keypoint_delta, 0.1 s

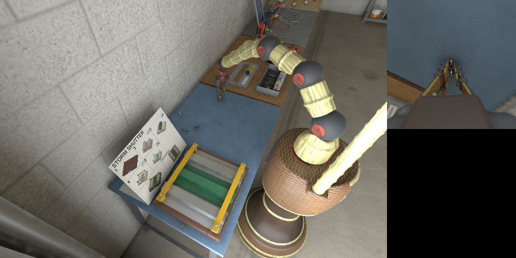R 176 1010 1208, 0 100 0, -99 0 -13, 12. Base. Camera 1834, -2 75 66, 100 3 0

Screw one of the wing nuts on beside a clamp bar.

R501498488488499499512499502 B500500500
